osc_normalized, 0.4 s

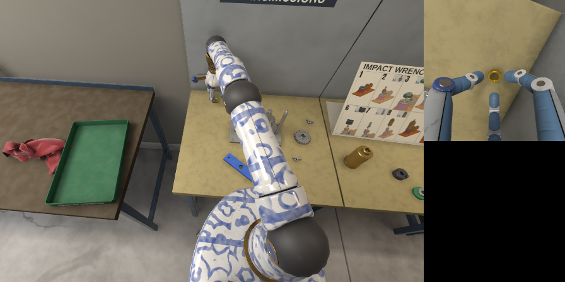R 673 221 734, -1 -1 -100, 98 -20 0, 40, tips 0 -28 146, 24 14 147, -24 14 147. Base. Camera 8 159 1453, 50 6 -86, 12 -99 0

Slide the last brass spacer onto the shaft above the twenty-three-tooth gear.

[-0.005, -0.003, -0.002, -0.006, 0.007, -0.002, 0.47, 0.000, 0.008, 0.000, -0.014, -0.007, -0.001, 0.015, -0.005, -0.001, 0.000, 0.000, 0.000]
